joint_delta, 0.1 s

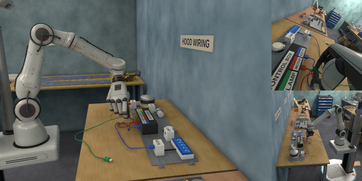R joints -8 10 111 -64 90 111, 536 -85 55, 15 -7 -99, -38 -93 1, 4, tips 24 45 155, 26 78 158, 9 64 90, -15 61 80, -31 59 73. Torso joints 411. Base. Camera 251 -1172 483, 29 93 -24, 95 -30 -2

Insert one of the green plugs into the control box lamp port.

R466507510501458488496t503519492i504481489m500500500r500500500l501500501 B500500500
